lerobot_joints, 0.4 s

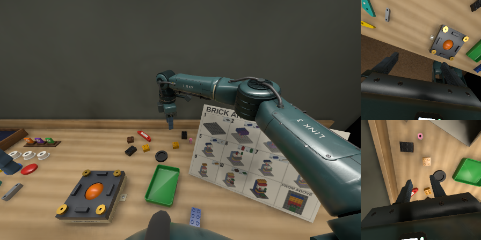R joints 96 4 -99 52 -80 87 -51, 578 -25 990, 0 -1 -100, -99 -13 0, 45. L joints 149 88 -125 119 105 -110 33, 321 398 1102, 1 -1 -100, 0 -100 1, 110. Torso joints 407. Base. Camera 116 -13 1349, 80 -11 -59, -14 -99 0
{"right_j1.pos": 96.0, "right_j2.pos": 3.7, "right_j3.pos": -99.2, "right_j4.pos": 51.7, "right_j5.pos": -80.2, "right_j6.pos": 87.0, "right_j7.pos": -50.6, "right_grip.pos": 41, "left_j1.pos": 149.5, "left_j2.pos": 87.6, "left_j3.pos": -124.7, "left_j4.pos": 119.1, "left_j5.pos": 104.6, "left_j6.pos": -109.6, "left_j7.pos": 33.4, "left_grip.pos": 100, "t1.pos": 406.5, "forward.pos": 0.0, "left.pos": 0.0, "turn_left.pos": 0.0}

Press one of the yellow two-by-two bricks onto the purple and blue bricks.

{"right_j1.pos": 96.1, "right_j2.pos": 3.8, "right_j3.pos": -99.2, "right_j4.pos": 51.9, "right_j5.pos": -80.2, "right_j6.pos": 87.0, "right_j7.pos": -50.5, "right_grip.pos": 41, "left_j1.pos": 149.5, "left_j2.pos": 87.7, "left_j3.pos": -124.6, "left_j4.pos": 119.2, "left_j5.pos": 104.7, "left_j6.pos": -109.7, "left_j7.pos": 33.5, "left_grip.pos": 100, "t1.pos": 406.5, "forward.pos": -16.4, "left.pos": 49.7, "turn_left.pos": -6.9}
